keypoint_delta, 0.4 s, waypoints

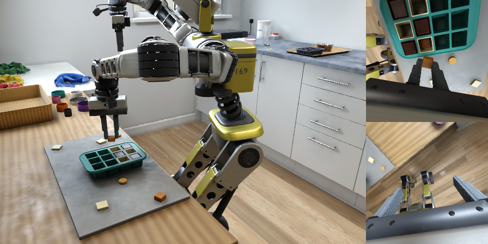R -256 183 1264, 0 100 0, -16 0 99, 110. L -229 401 875, 0 100 0, -99 0 -14, 22. Base. Camera 480, 0 38 93, 100 1 0

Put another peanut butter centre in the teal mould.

R500500500 L556504465508499489493499510
